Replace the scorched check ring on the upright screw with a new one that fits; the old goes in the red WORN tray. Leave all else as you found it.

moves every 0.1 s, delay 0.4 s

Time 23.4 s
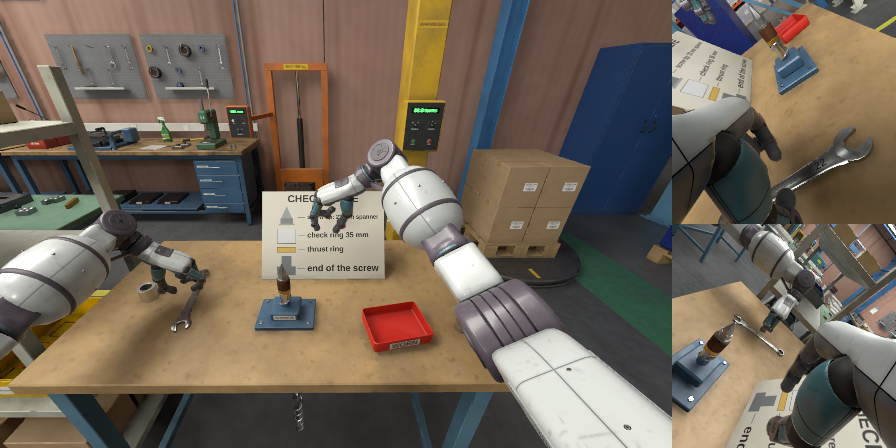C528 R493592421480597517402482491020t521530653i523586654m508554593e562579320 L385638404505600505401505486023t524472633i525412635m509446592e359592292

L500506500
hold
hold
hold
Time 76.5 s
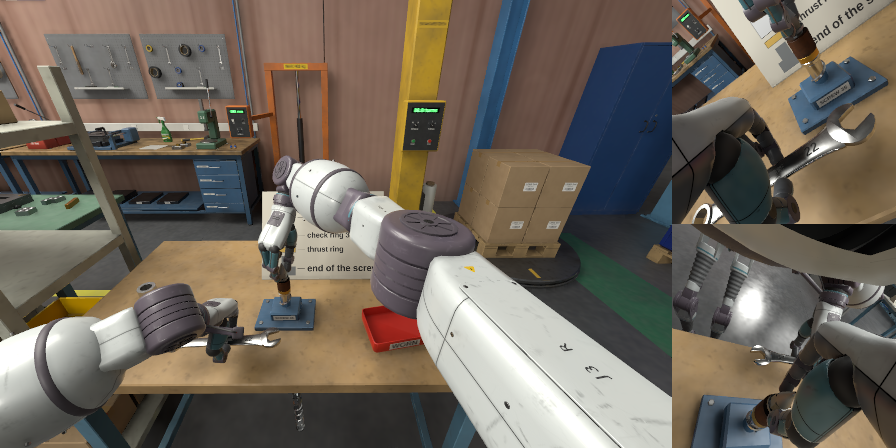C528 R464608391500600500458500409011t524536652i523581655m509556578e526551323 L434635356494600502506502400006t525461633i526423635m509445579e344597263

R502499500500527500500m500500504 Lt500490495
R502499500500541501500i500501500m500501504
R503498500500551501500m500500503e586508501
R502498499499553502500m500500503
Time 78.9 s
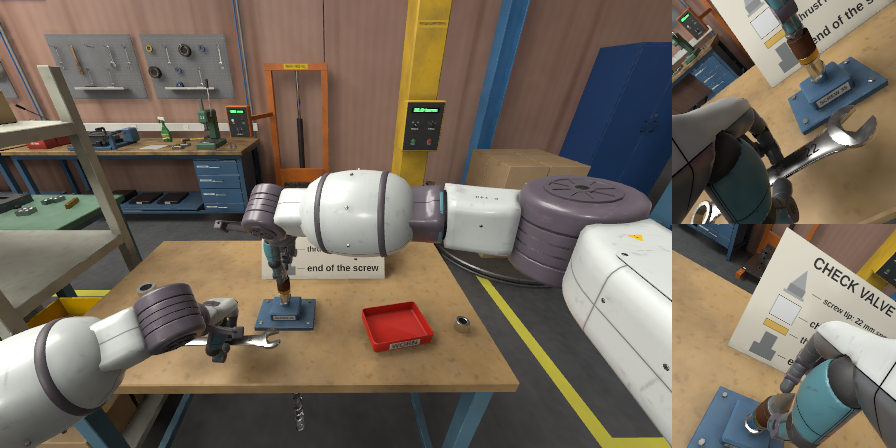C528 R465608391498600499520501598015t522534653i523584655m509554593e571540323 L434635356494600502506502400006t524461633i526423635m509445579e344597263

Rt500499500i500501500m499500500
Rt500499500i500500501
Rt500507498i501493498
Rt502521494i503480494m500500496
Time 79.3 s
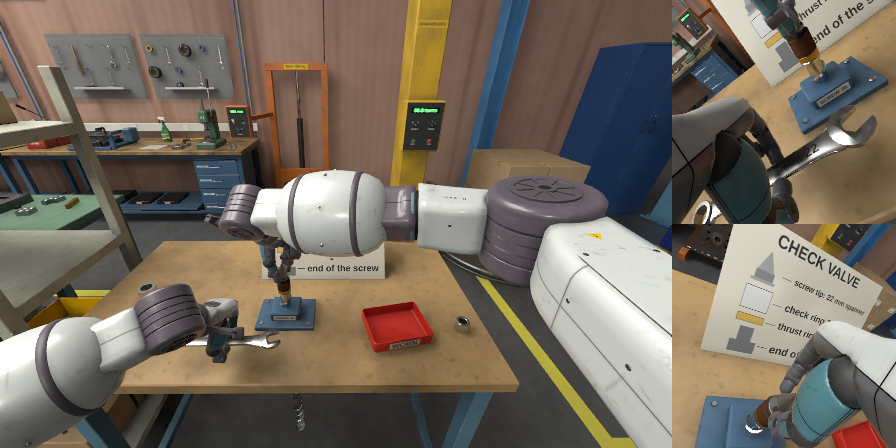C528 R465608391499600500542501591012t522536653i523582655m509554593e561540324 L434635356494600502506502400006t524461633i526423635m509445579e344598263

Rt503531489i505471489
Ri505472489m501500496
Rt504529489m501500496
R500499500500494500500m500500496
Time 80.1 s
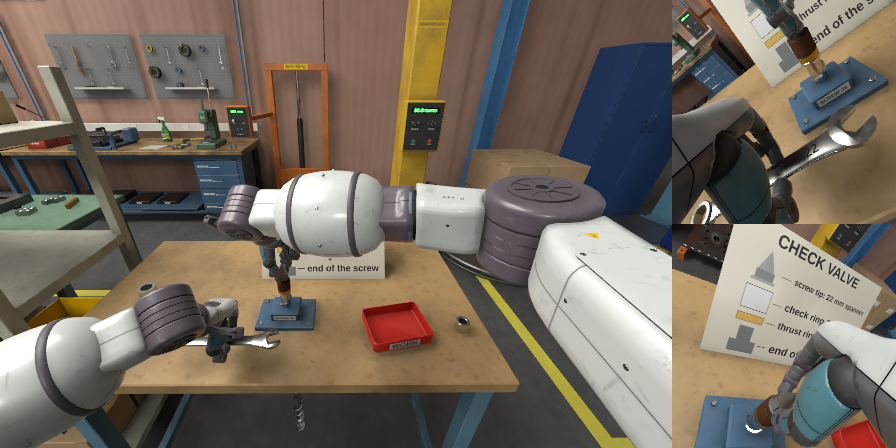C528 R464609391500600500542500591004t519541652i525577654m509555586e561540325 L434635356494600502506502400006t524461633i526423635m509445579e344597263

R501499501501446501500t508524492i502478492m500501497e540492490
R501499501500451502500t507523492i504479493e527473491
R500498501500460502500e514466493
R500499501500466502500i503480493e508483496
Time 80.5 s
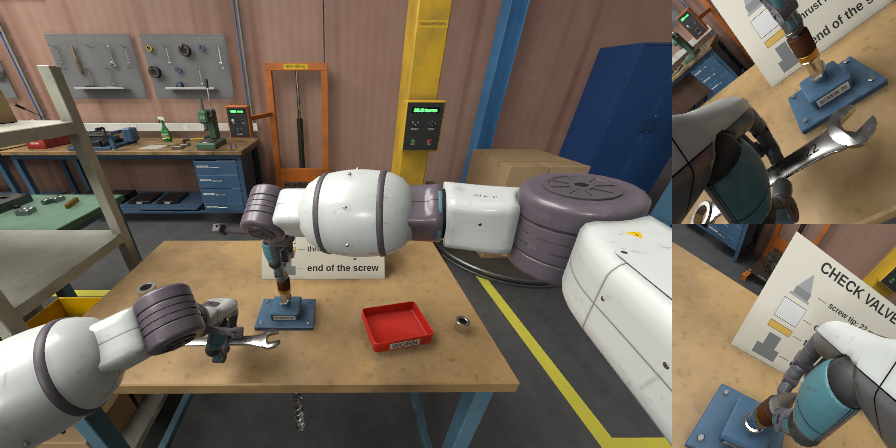C528 R464608391501600499496501600004t519541652i525577654m509555581e570539323 L434635356494600502506502400006t524461633i526423635m509445579e344597263

R500498501500468502500t504522493
R500498501499469502500
R499499501499469501500
R499498501500469501500t505521493i502481493e496532503
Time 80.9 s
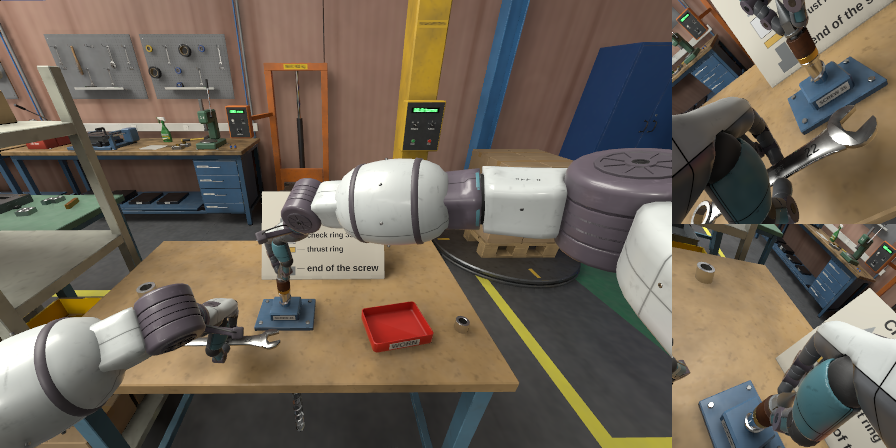C528 R465608391501600500438500578005t521540652i525577654m509556579e581531320 L434635356494600502506502400006t524461633i526423635m509445579e344597263

R499498500500468501500i502482494
R499498501500465501500t504521493
R499499501500462500500t503522493i503481494e471527507
R499499500500459500500
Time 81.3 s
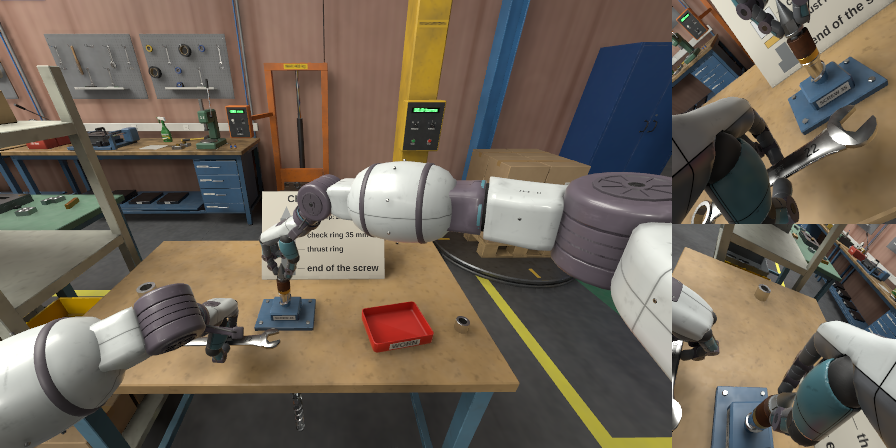C528 R464608391501600500410500544005t522540653i524577654m509556579e583538320 L434635356494600502506502400006t524461633i526423635m509445579e344597263

R499499500500454499500e446512509
R498499500499450499500t501519493
R498499500499447499500t501518494i503481494
R498500500500447499500t501515495i503484495e410491502
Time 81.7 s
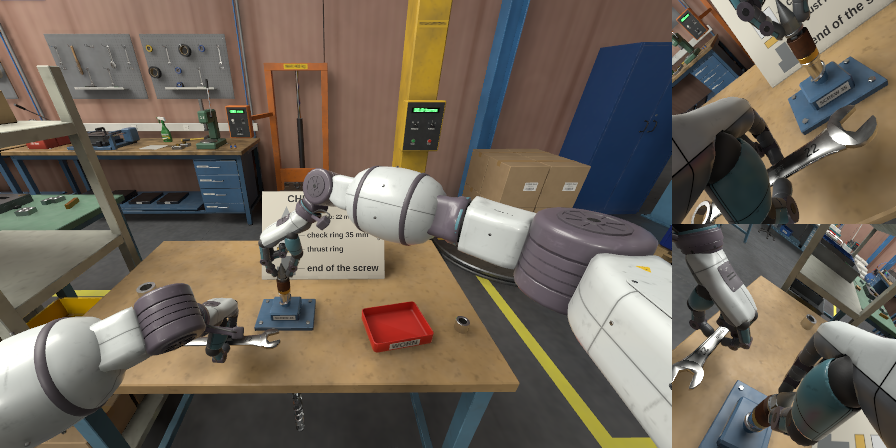C528 R464608391500600501400500496005t524540653i523578654m509556579e576550322 L434635356494600502506502400006t524461633i526423635m509445579e344597263

R498500499500456498500t500507498i501493498 Lt502490496
R499500499500469498500t500499500i499500500
R499500499500482498500i500501500
Rt499500500i500501500
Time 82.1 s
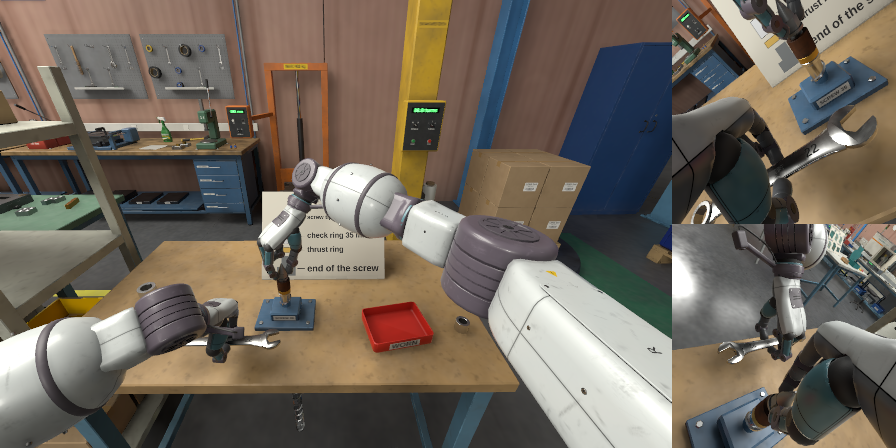C528 R464608391498600500426499432005t524541653i523578655m509556579e552554325 L434635356494600502506502400006t524461633i526423635m509445579e344598263

Rt499500500i500501500
Rt499499500i499502500
Rt499497500i499503500
hold
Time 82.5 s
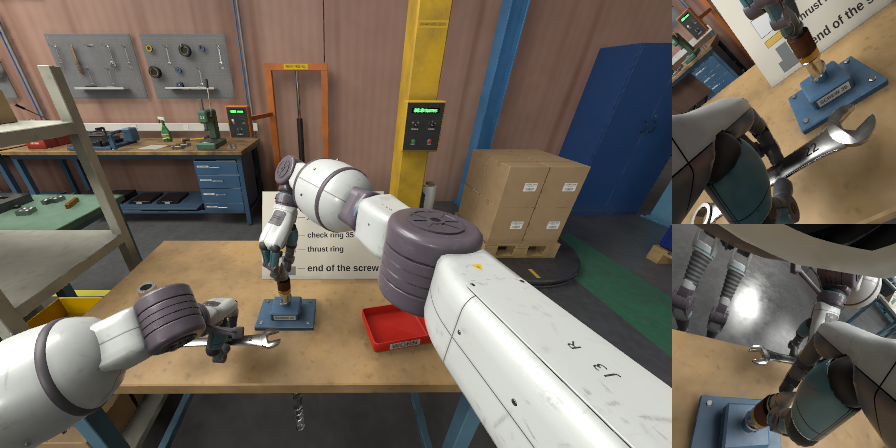C528 R464608391498600500458499409008t525538653i523580655m509556579e529551324 L434635356494600502506502400006t525461633i526423635m509445579e344597263

Ri500500499
Rt499498500i500499500m500499503
R501500500i500500501m500499507
Rt499498500i500501500m500500507
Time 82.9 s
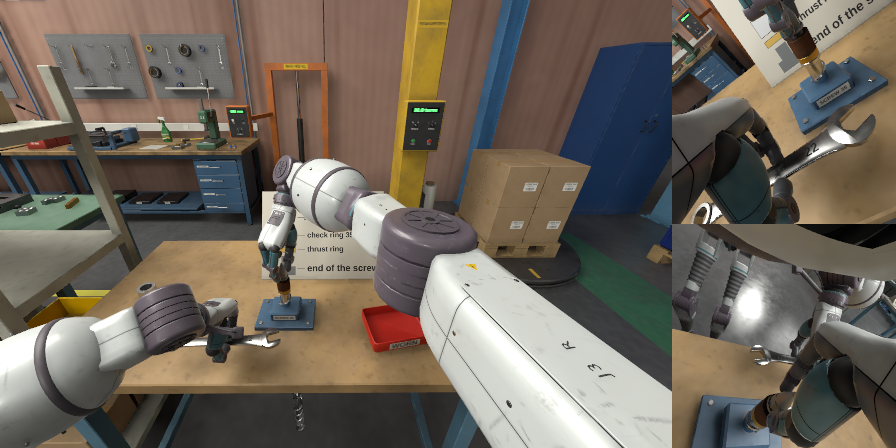C528 R464608391499600500458500409012t524536653i523583655m509556579e527550323 L434635356494600502506502400006t525461633i526423635m509445579e344597263

Rt499499500m500500503
Rt499499500m500498505
Rt499499500m500498505
R500500500500505500500
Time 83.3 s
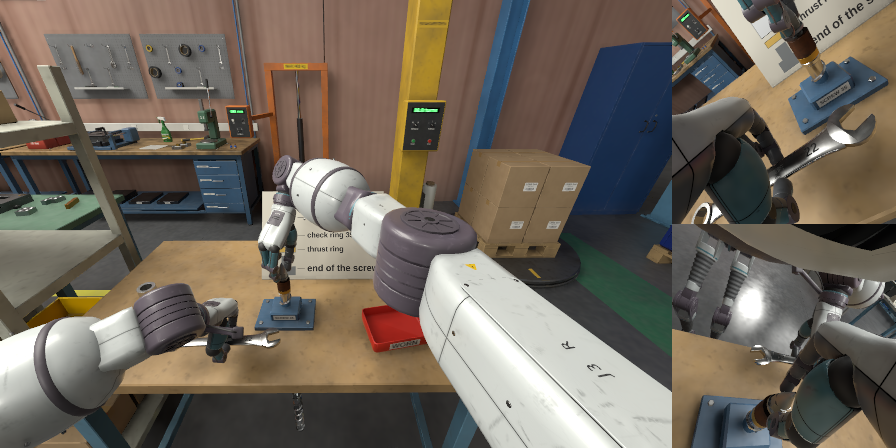C528 R464608391499600500458500409014t523534653i523583655m509554584e526550323 L434635356494600502506502400006t525461633i526423635m509445579e344597263

R500499500500513500500m500501502
R501499500500528500500m500501502e554504506
R502499500500542500500
R504498500499551501500m500501502e586506501
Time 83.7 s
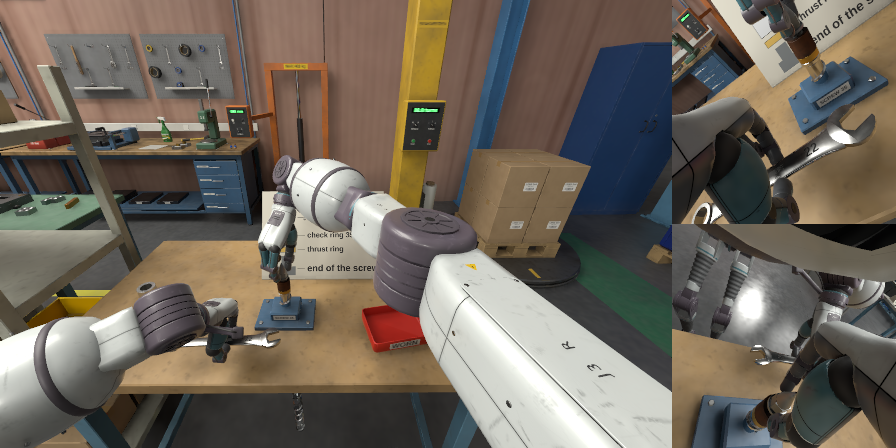C528 R464608391500600500458500409014t522533653i523584654m509553590e527550323 L434635356494600502506502400006t525461633i526423635m509445579e344597263

R503498499500553502500e584504496
R501497499500551503500e575495492
R499498499500547503500e560483491
R500498499500544503500
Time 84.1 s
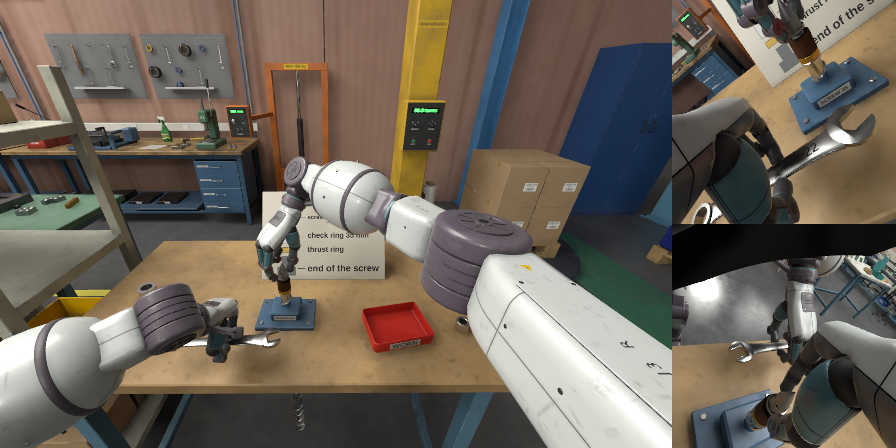C528 R464609391502600500423502436015t522533653i523584654m509554592e544552325 L434635356494600502506502400006t525461633i526423635m509445579e344597263

R500500499500540502500e535469491
R500500499501535502500
R500499499501532501500
R500500499500531501500e506460494
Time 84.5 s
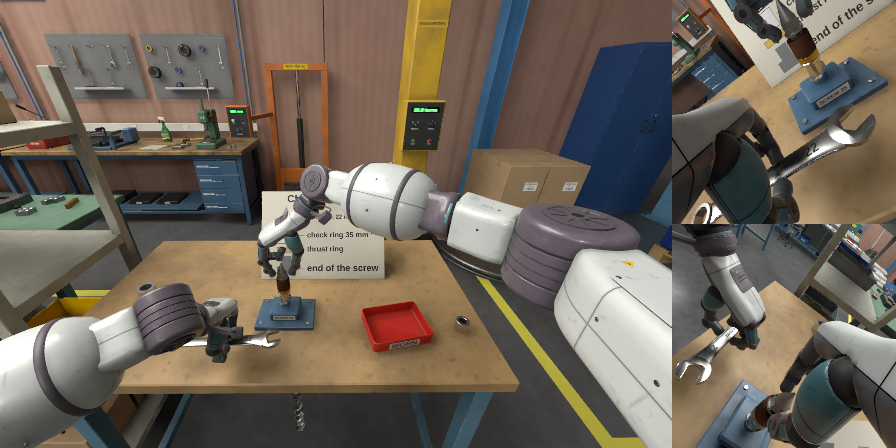C528 R464608391502600499400502500015t522533653i523584654m509554593e572549323 L434635356494600502506502400006t525461633i526423635m509445579e344597263

R500499500500530501500
R501500499501530500500e497474497
R500500499501530500500e499498500
R500500500501531500500e498514503
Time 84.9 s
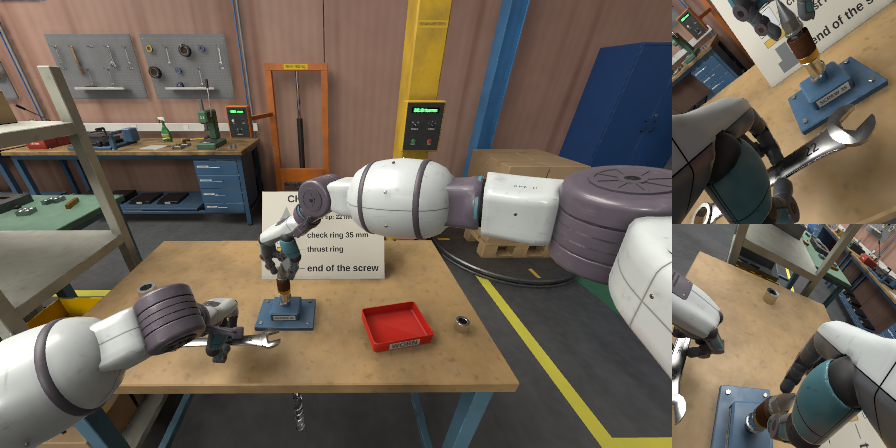C528 R464608391501600499412501547015t522533653i523584654m509554593e581536320 L434635356494600502506502400006t525461633i526423635m509445579e344597263

R501499501500537500500e494531506
R501500500500544499500e485536508
R500500500500550499500
R498500500500554498500
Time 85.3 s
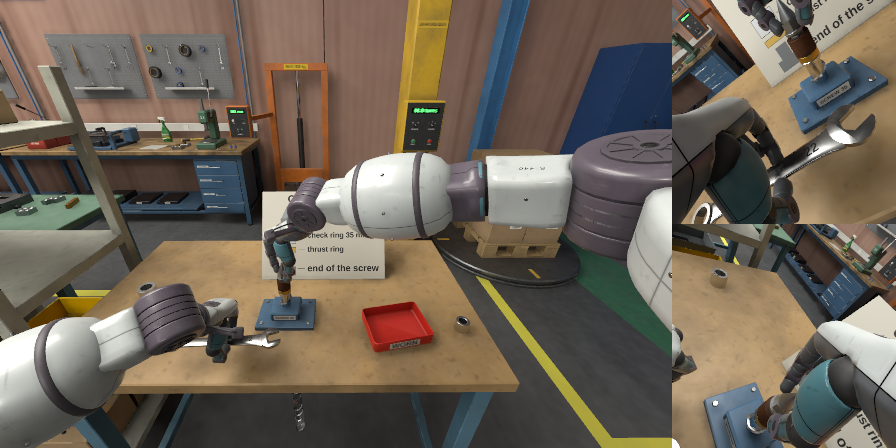C528 R465608391499600499439500580015t522533653i523584654m509554593e581526319 L434635356494600502506502400006t525461633i526423635m509445579e344597263

R498500499501549498500t500503500i500498500e453496508
R498500498501536497500
R500499500501521498500t500511498i501490498m500500497
R501500500500509498500t499501500i500499500m499500500
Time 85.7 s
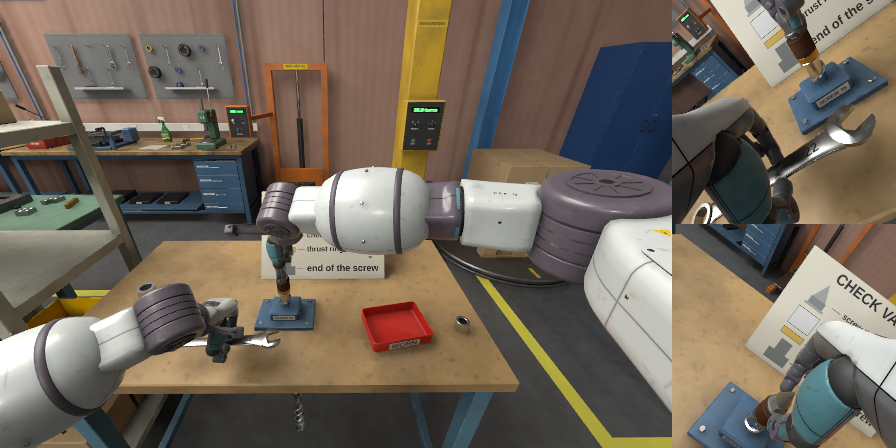C528 R465608391498600499498501600015t522533653i523584654m509554593e576537322 L434635356494600502506502400006t525461633i526423635m509445579e344597263

Rt500502501i500502501
Rt500508498i501493498m499500500
Rt501521493i503479493m500500496
Rt503530489i505471489
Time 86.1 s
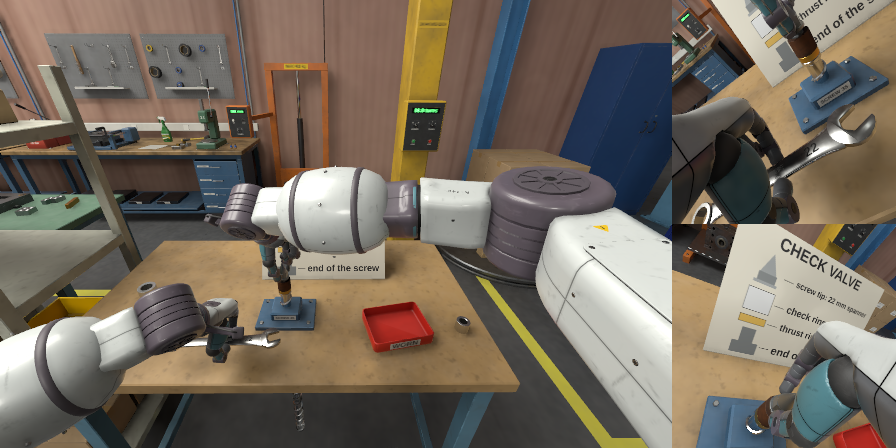C528 R465608391499600500541500591008t522538652i523579654m509554591e562537324 L434635356494600502506502400006t525461633i526423635m509445579e344597263

R500500500500496500500t502525491i504475491m501500496
R500499500500488500500t503519494i503482494m501500496
R501499500500474500500t504513496i502489497m500500496e525499497
R501499500500458501500t504512497i501490498m500500496e540499494
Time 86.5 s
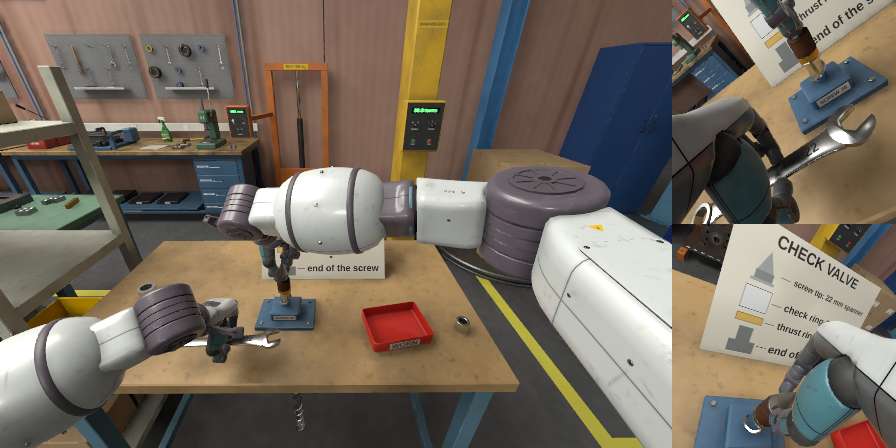C528 R465608391500600500542500591005t521540652i524578654m508554590e561537324 L434635356494600502506502400006t525461633i526423635m509445579e344597263

R501499500500449501500t505515495i502487496m500500496
R501499500500447501500t504519494i502483494m500500496e543497490
R500500500500450502500t503522493i503479493m500500496e528478491
R499499500500457502500t503524492i504477492m500501497e516468492
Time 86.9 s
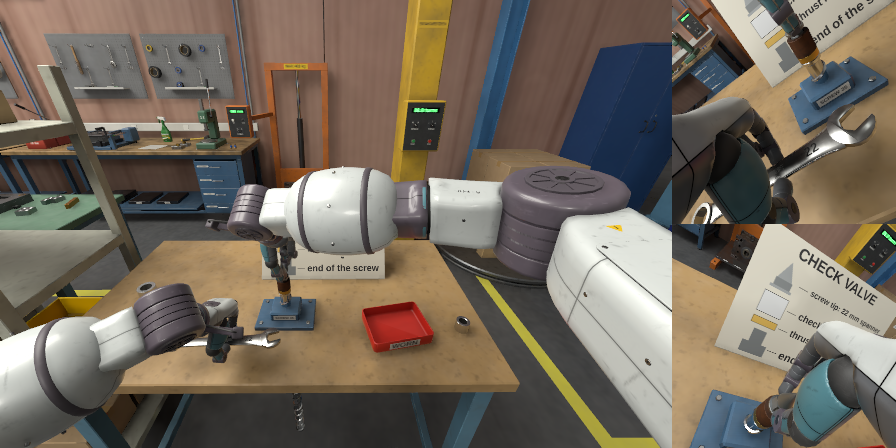C528 R465608391501600500518500598006t520539652i524577654m509555585e565537324 L434635356494600502506502400006t525461633i526423635m509445579e344597263

R500498500500465502500t504528490i505473490e509480495
R500499501500468502500
R500498501499469502500t506528490e507522501
R500498501499469501500t507527490i503475490
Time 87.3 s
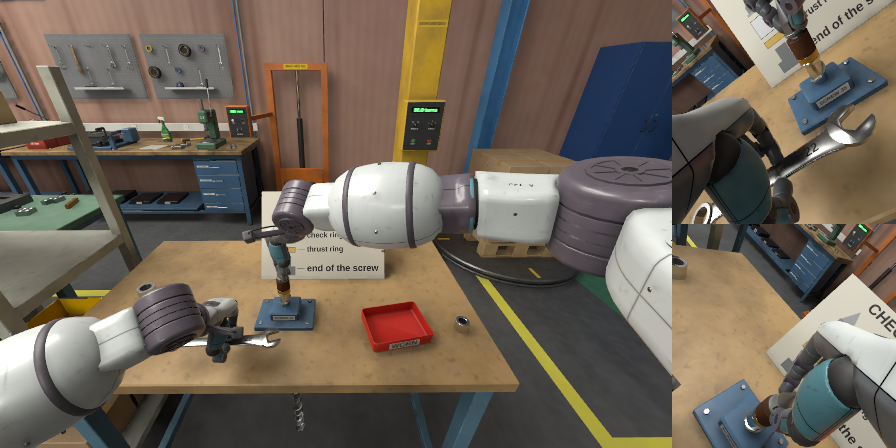C528 R464608391501600500450501586005t521540652i524577654m509555580e579533320 L434635356494600502506502400006t525461633i526423635m509445579e344597263

R500499501500469501500t507525491i502477491
R499498500500468501500t507522493i502480493e492534504
R500498500500466500500i502481494
R499499500500463500500t505521493i503482494
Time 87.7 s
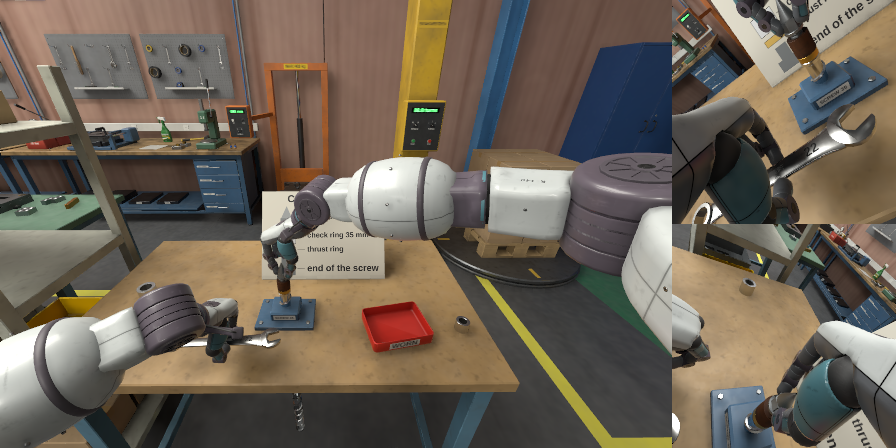C528 R464608391500600500417500555005t519540652i526576654m509556579e583532319 L434635356494600502506502400006t525461633i526423635m509445579e344597263

R499499500499460500500t503519494i502482494e462524508
R499499500499455499500t502517495i502483495
R499499500500450499500t502516495i502484495
R499500500500448499500e422499507
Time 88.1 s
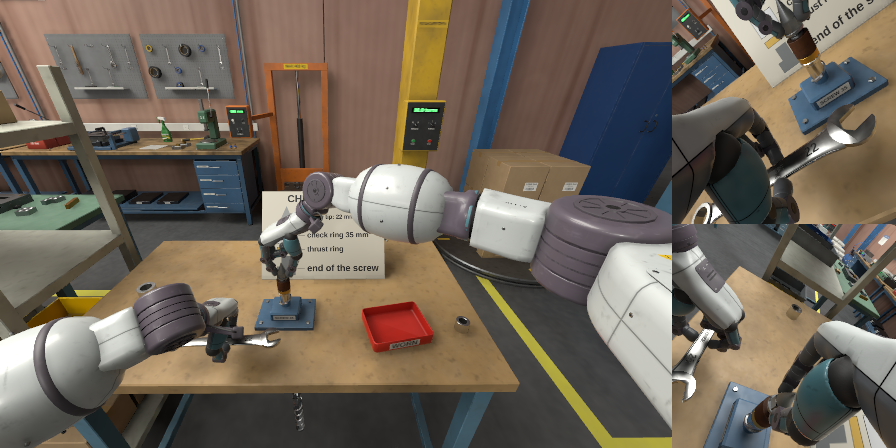C528 R465608391500600501401500512005t523540653i524577654m509556579e580545321 L434635356494600502506502400006t525461633i526423635m509445579e344597263

R499500500500447498500t501515495i502485495
R499500499500454497500t500507498i501492498
R499500499500466497500t500499500i500499500
R499500499500480497500t500499500i500501500
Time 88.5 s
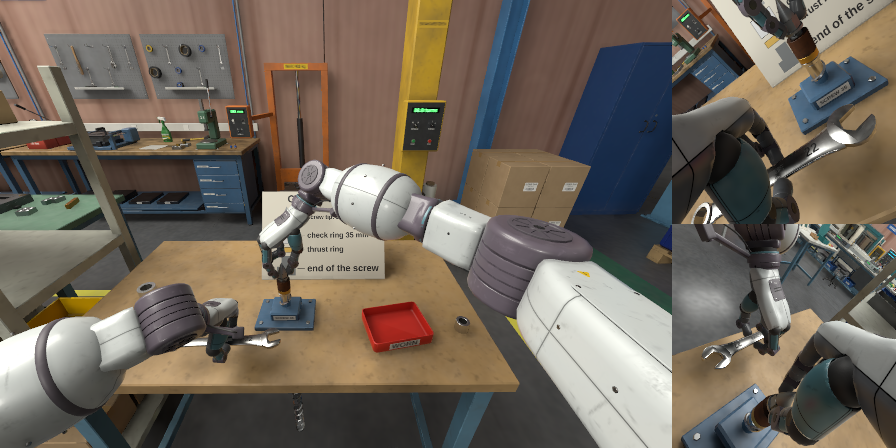C528 R464608391498600501413498450006t524540653i523578655m509556579e562554324 L434635356494600502506502400006t525461633i526423635m509445579e344597263

R500500499500491497500t500499500i500501500
Ri500501500
Rt499499500i500501500
Rt499497500i500504500
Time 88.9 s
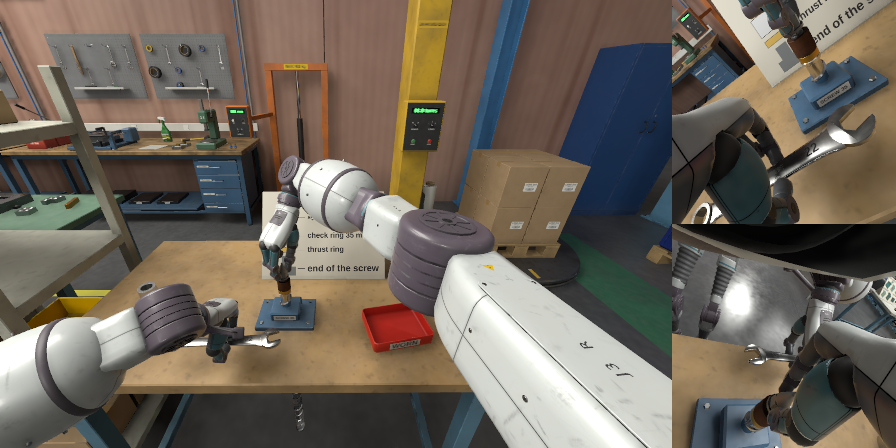C528 R464608391497600500454498411008t524538653i523579655m509556579e533551324 L434635356494600502506502400006t525461633i526423635m509445579e345598264

Rt499496500
Ri499501500
Rt499498500m500499506
R501500500500504500500t498499500m500500507
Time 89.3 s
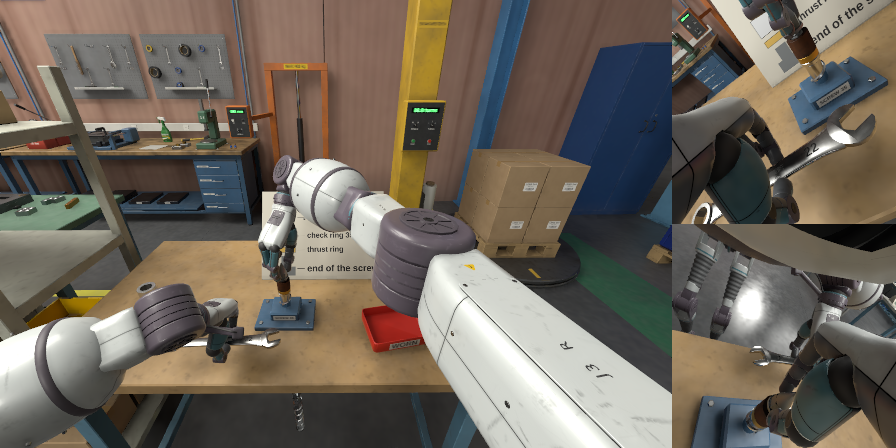C528 R464608391499600499458499409010t524537653i523581655m509556579e526551323 L434635356494600502506502400006t525461633i526423635m509445579e344597263

R501500500500511500500i500501500m500500507
R501500501500524500500m500497506e549503506
R501499501500539500500m500498505
R503498500500549501500m500499504e587506502
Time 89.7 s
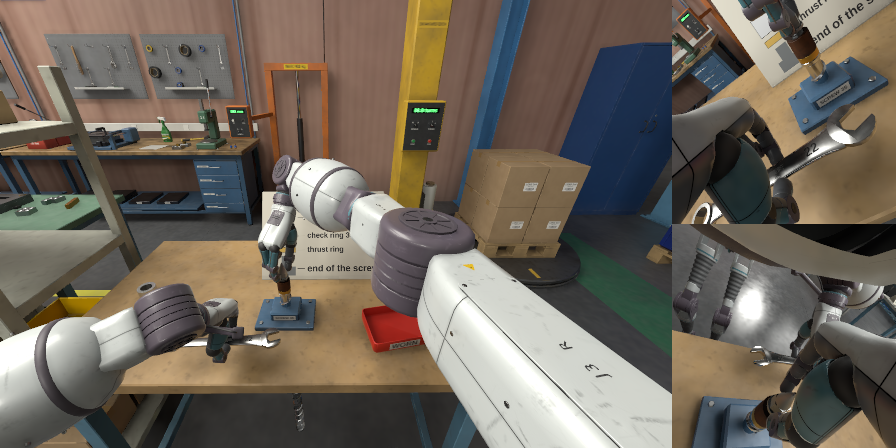C528 R464608391500600499458499409015t523533653i523583655m509555582e526550323 L434635356494600502506502400006t525461633i526423635m509445579e344597263

R503497499500553502500i500499500
R502497498500553503500m500501502e577496493
R500499498500549503500e563484491
R499499499500544503500e549473491
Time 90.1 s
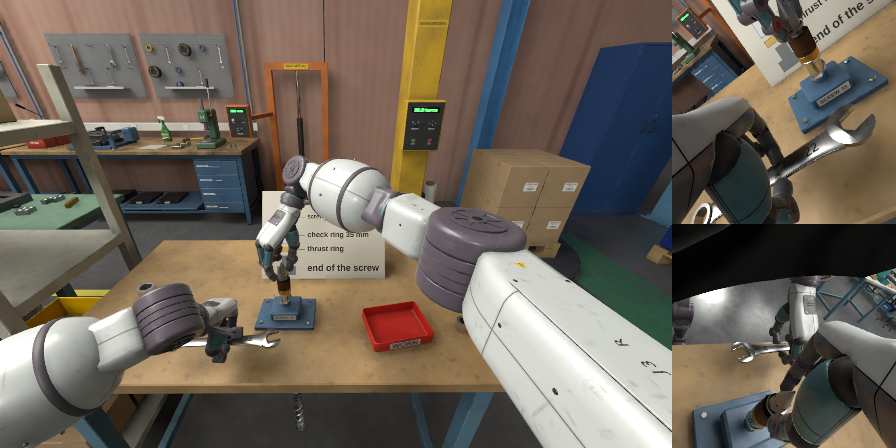C528 R464608391502600500432501427014t522533653i523584655m509553589e543551325 L434635356494600502506502400006t525461633i526423635m509445579e344597263

R499500499500540502500m499501501
R500501499500536502500
R501499499501532502500e516462493
R501500498501531501500
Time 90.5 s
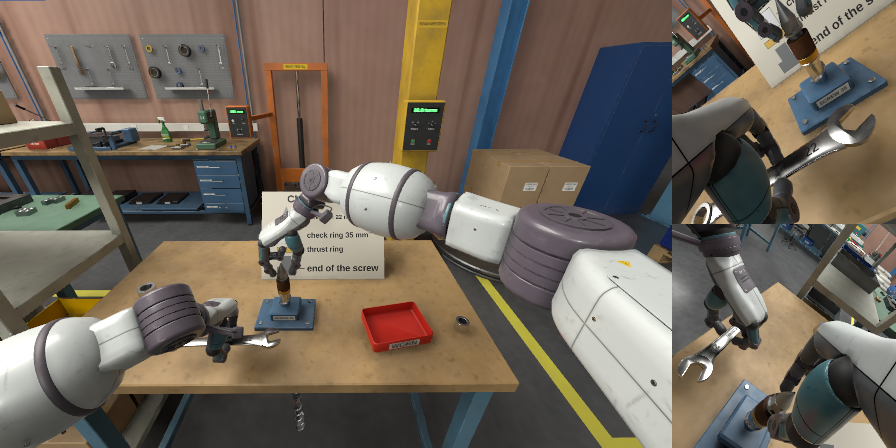C528 R464608391502600500400502497015t522533653i523583655m509554592e571549323 L434635356494600502506502400006t525461633i526423635m509445579e344597263

R500499499500530501500
R499500499500530501500e495472497
R500500500500530500500e497490499
R501500500501530499500e498508502
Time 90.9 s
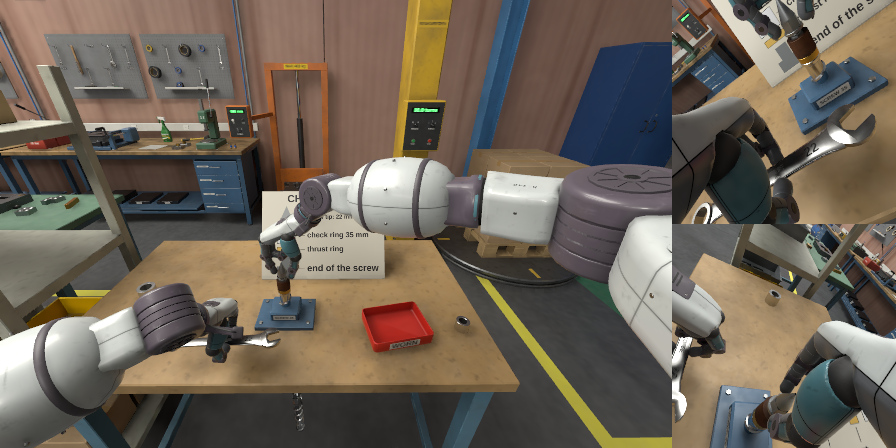C528 R464608391500600499411500545015t522533653i523583655m508554593e581535320 L434635356494600502506502400006t525461633i526423635m509445579e344597263

R501501500501534499500e497525505
R500500500500541499500e488535508
R500500500500548499500
R499500499500553499500
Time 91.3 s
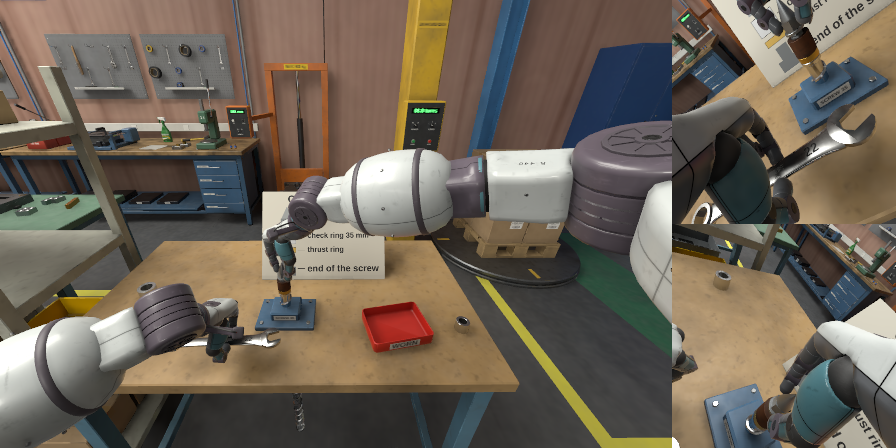C528 R465608391499600499437500578015t522533653i523583655m508554593e581524319 L434635356494600502506502400006t525461633i526423635m509445579e344597263

R498500499501552498500t499502500i500497500
R498500499501540498500t500503500i501496499
R499500500500526497500t500499500i500499500
R501500500500512498500t500499500i500499500
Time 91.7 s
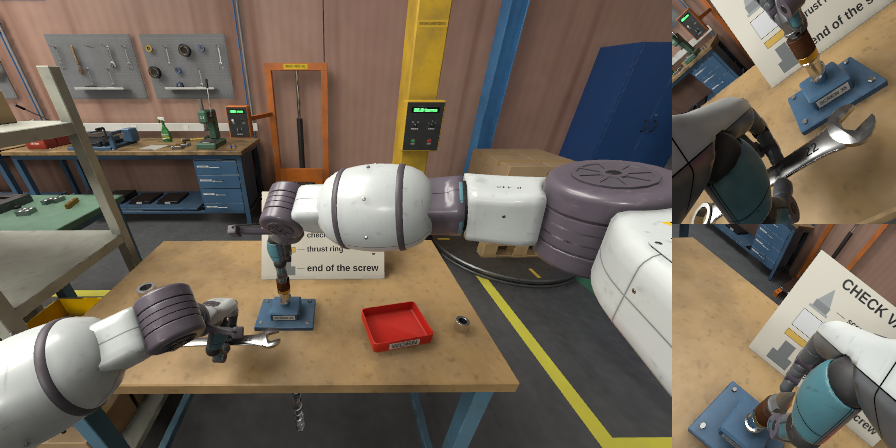C528 R465608391498600499492501600015t522533653i523583655m508554593e576534321 L434635356494600502506502400006t525461633i526423635m509445579e344597263

Rt501507499i501493499m500500498
Rt501514497i502486496m501499496
R500500499500500499500t500500501i500501500m500500501
Rt500506498i501493498m500500501
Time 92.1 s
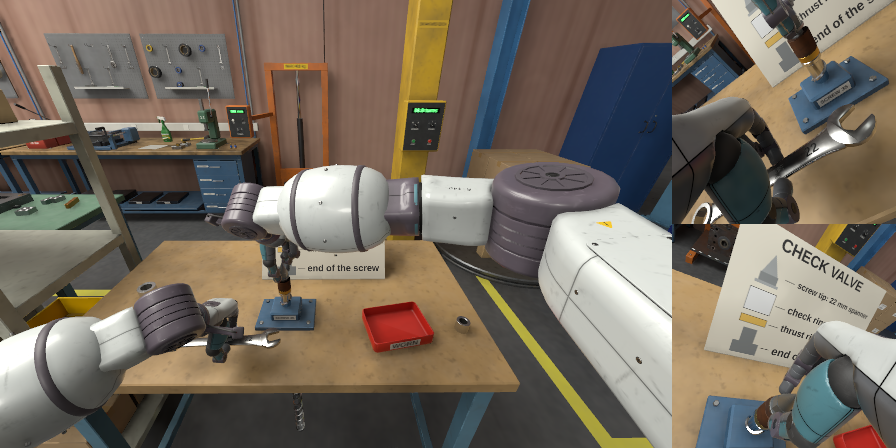C528 R465608391499600500541501591013t521534653i523581655m508554593e562536324 L434635356494600502506502400006t525461633i526423635m509445579e344597263

Rt501518494i503481494m500500498
Rt503529489i505469488
Rt503528490m500500496
Rt504528490m500500496
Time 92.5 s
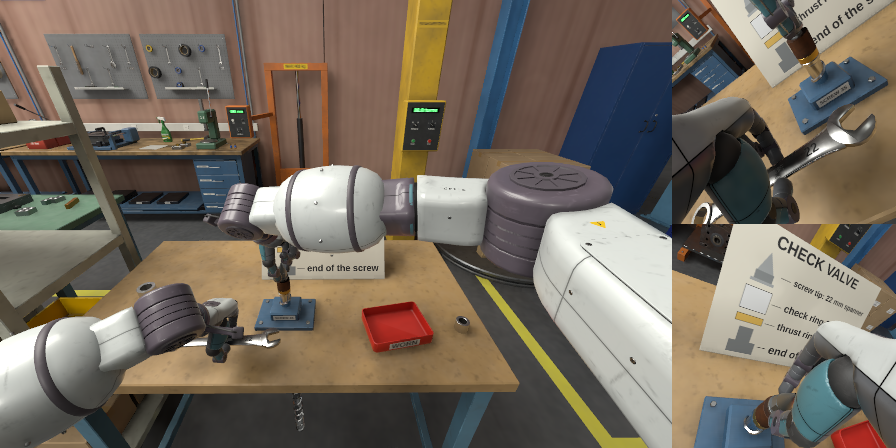C528 R465608391500600500542500591009t522537653i524579654m508554592e560536324 L434635356494600502506502400006t525461633i526423635m509445579e344597263

R500499499m500500496
Rt505527490i505473489m500500496
Rt505526491i505474490m500500496
R500499499500498500500t505524492i504476491m500500496e503495499
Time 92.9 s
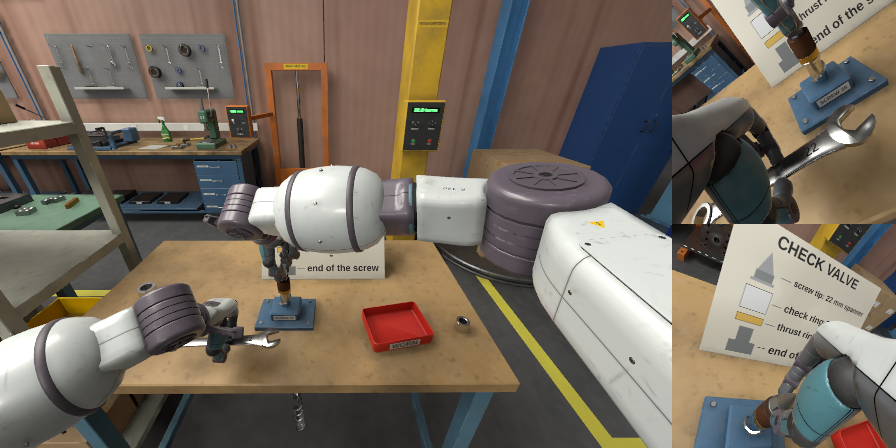C528 R465608391500600500542500591005t520539652i524576654m509554588e560536324 L434635356494600502506502400006t525461633i526423635m509445579e344597263

R500499499500491500500t505523492i502477491m500500496
R500499500500479500500t506522493i501478492m500501497
R501499500500463500500t506521493e536501495
R502499500500451501500i504479492m500501499e546502492
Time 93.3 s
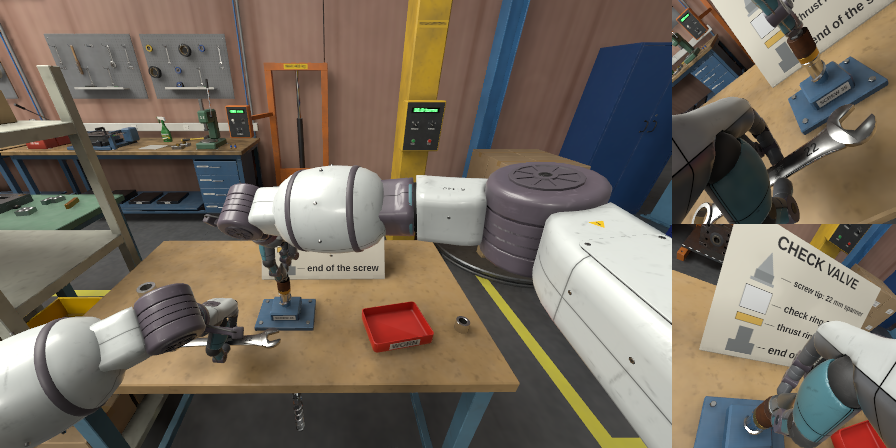C528 R465608391500600500542500591005t519540652i526576654m509554582e560536324 L434635356494600502506502400006t525461633i526423635m509445579e344597263

R501498500500450501500t506520494e544503491
R501498500500453502500i503480493e535500492
R500499500500458502500e525493493
R500498499500463502500e515484494
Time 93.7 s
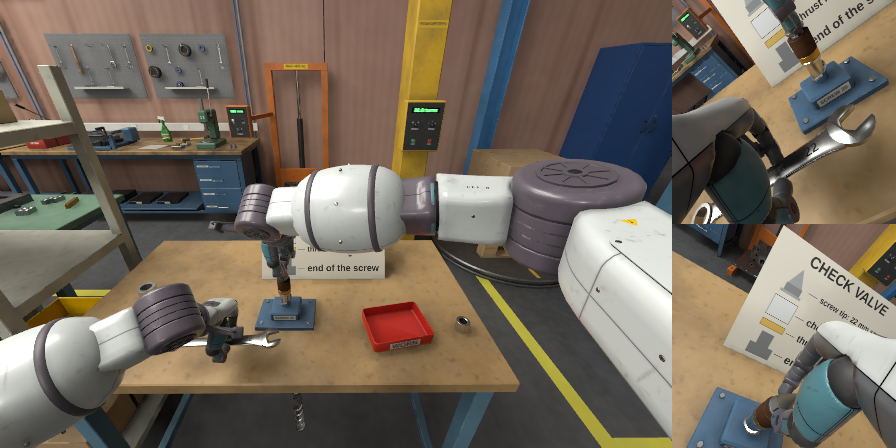C528 R465608391501600500506500600006t520539652i524576654m509555579e568535323 L434635356494600502506502400006t525461633i526423635m509445579e344597263

R500498500500466502500e509491496
R500498500500468502500
R501498500500468501500
R500498500500468501500
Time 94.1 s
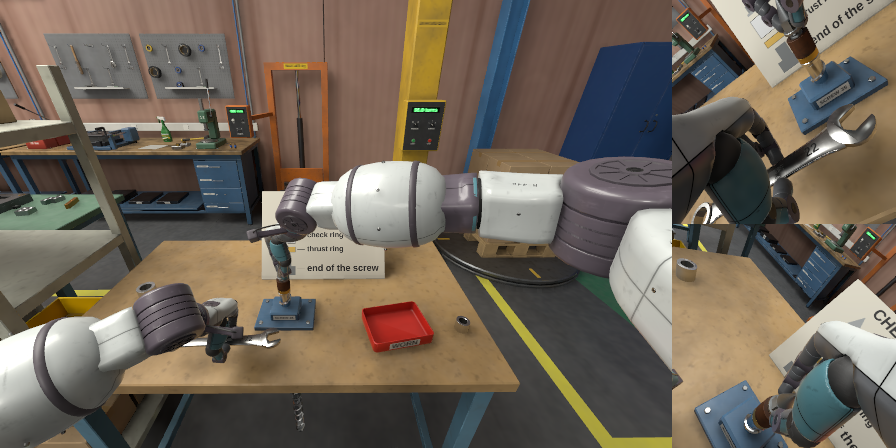C528 R464608391501600500446501584006t521539652i524576654m509555578e581533320 L434635356494600502506502400006t525461633i526423635m509445579e344597263

R500498501499467501500
R500498500499466501500t504519494i503480493e486531505
R500498500500464500500
R500498500500462500500
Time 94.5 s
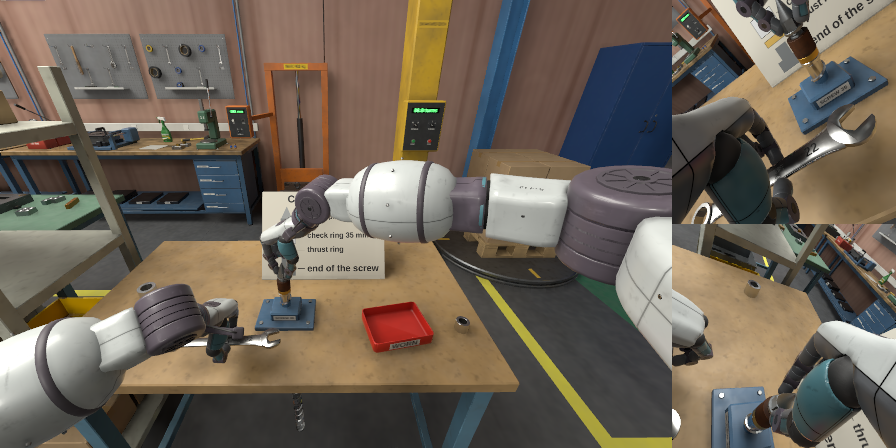C528 R465608391501600501414500552006t522539652i524577654m509555578e583536320 L434635356494600502506502400006t525461633i526423635m509445579e344597263

R500498500500458500500e458518508
R500499501500454500500
R500499501500451499500
R500499500500449498500e419494505
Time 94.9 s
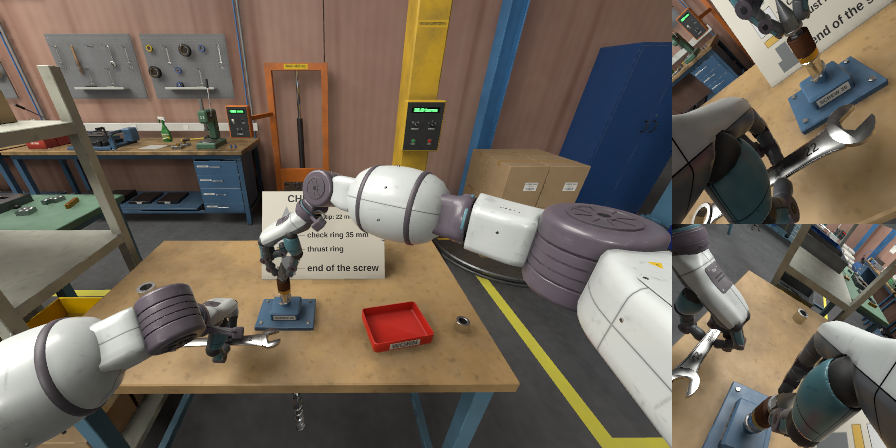C528 R464608391500600501400500505006t523539653i524577654m509555578e579548321 L434635356494600502506502400006t525461633i526423635m509445579e344597263

R499500500500449498500t501515496i503483495
R499500500500459498500t501506498i501493498
R500500500500472498500t500499500i500499500
R500500500501485497500i500501500
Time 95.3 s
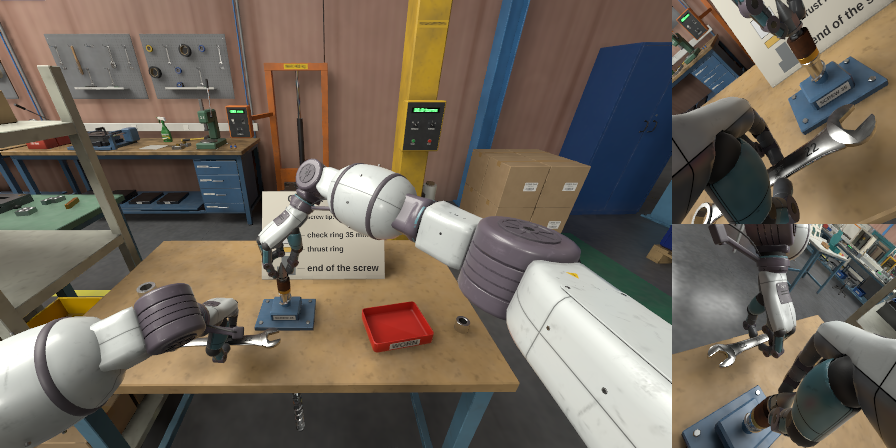C528 R464608391498600500417499444006t523539652i524577654m509555578e559555324 L434635356494600502506502400006t525461633i526423635m509445579e344597263

Rt499500500
R501500500t499500500i500500499
Rt499498500i500502500
R500500500500500499500t499497500i499502500
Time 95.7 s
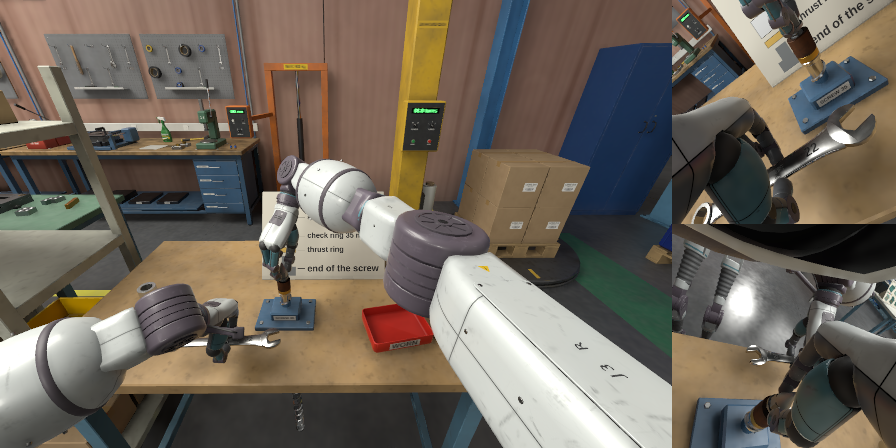C528 R464608391497600499456498410009t524538653i523579655m509555578e531552324 L434635356494600502506502400006t525461633i526423635m509445579e344598264

hold
Rm500500502
R501500500500501500500t499499500i500501500m500499507
R501500500500507500500i500501500m500500507
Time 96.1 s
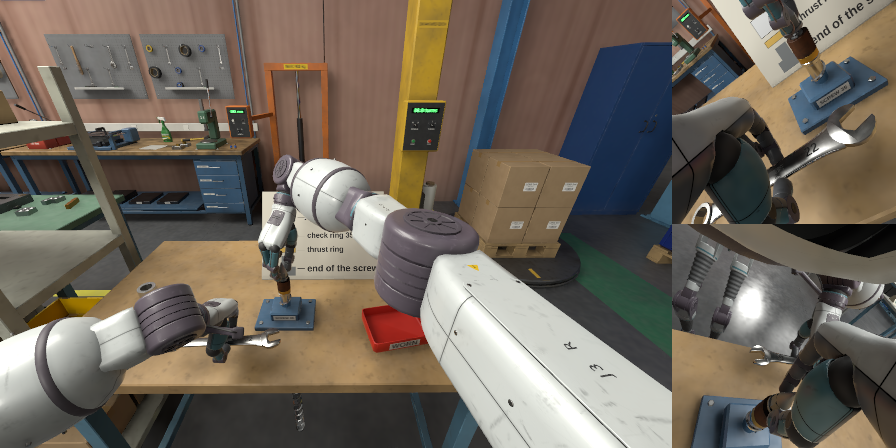C528 R464608391499600500458500409011t524536653i523581655m509555578e527551323 L434635356494600502506502400006t525461633i526423635m509445579e344597263

R501500500500516500500t499499500i500501500m500500504e532501506
R501499500500530500500t499499500m500498505
R502498500500544500500m500498505
R503498500499552501500m500499505e585508500
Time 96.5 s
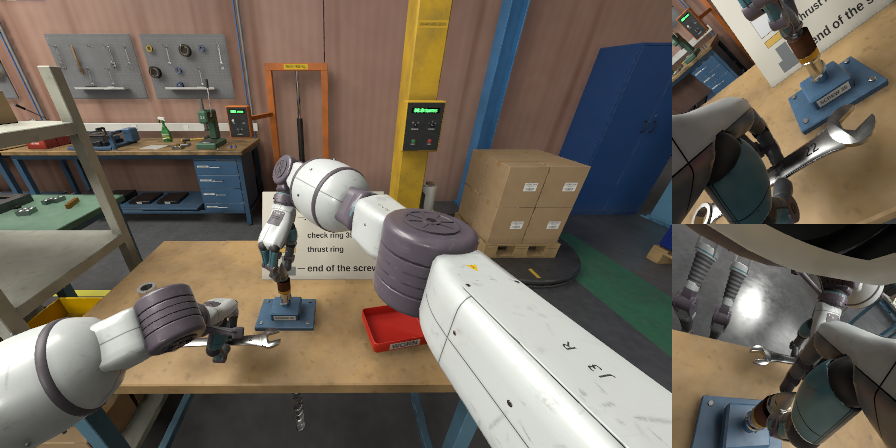C528 R464608391500600500457500410014t523534653i523582655m509555583e527551323 L434635356494600502506502400006t525461633i526423635m509445579e344597263

R503498500499553502500
R501498499500551503500m500501502e571492492
R499498499501547503500m500501502e558481491
R500498499501543503500
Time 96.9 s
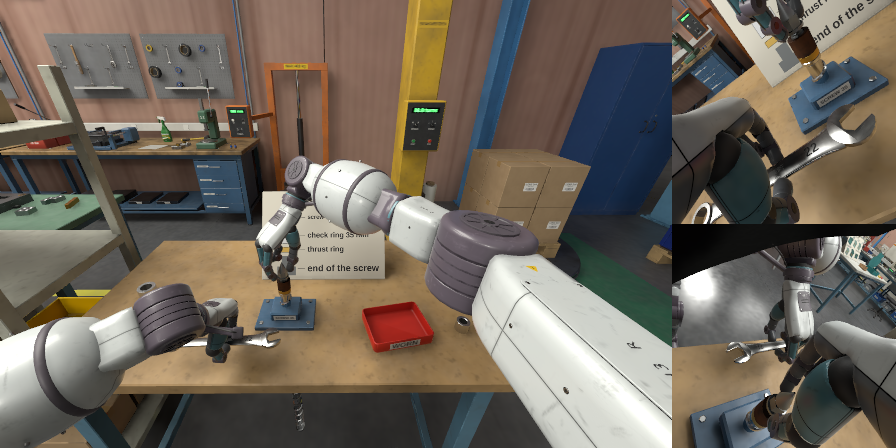C528 R464608391502600500421502439014t522533653i523583655m509553589e546552325 L434635356494600502506502400006t525461633i526423635m509445579e344597263

R500500498500539503500e533470492
R501500499500535502500
R500499500501532501500
R500500499501531501500
